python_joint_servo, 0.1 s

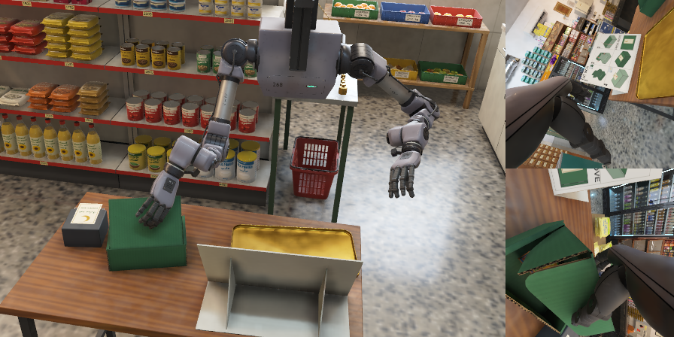R joints 26 9 92 -16 -81 -33, 580 -436 163, -4 -67 -74, 96 19 -22, 83, tips 14 -4 124, 25 94 126, 5 94 125, -15 94 122, -38 93 108. L joints -19 54 133 26 -35 -5, 480 345 223, 60 14 -78, -65 66 -38, 96, tips 15 12 123, 26 -105 124, 5 -106 125, -16 -106 122, -40 -102 103. Torso joints 451. Base. Camera 1900 -87 1137, -86 -3 -52, -5 100 4
right.servo_j([0.451, 0.156, 1.601, -0.281, -1.422, -0.584])
right.gripper.move(0.083)
right.move_thumb(0.014, -0.004, 0.124)
right.move_index(0.025, 0.094, 0.126)
right.move_middle(0.005, 0.094, 0.125)
right.move_ring(-0.015, 0.094, 0.122)
right.move_little(-0.038, 0.093, 0.108)
left.servo_j([-0.323, 0.941, 2.318, 0.450, -0.613, -0.087])
left.gripper.move(0.096)
left.move_thumb(0.015, 0.012, 0.123)
left.move_index(0.026, -0.105, 0.124)
left.move_middle(0.005, -0.106, 0.125)
left.move_ring(-0.016, -0.106, 0.122)
left.move_little(-0.040, -0.102, 0.103)
torso.move(0.451)
base.move(0.000, 0.000, 0.000)

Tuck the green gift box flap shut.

right.servo_j([0.295, 0.202, 1.714, -0.232, -1.239, -0.448])
right.gripper.move(0.067)
right.move_thumb(0.017, 0.004, 0.125)
right.move_middle(0.005, 0.095, 0.125)
right.move_little(-0.038, 0.092, 0.108)
left.servo_j([-0.322, 0.942, 2.317, 0.448, -0.612, -0.086])
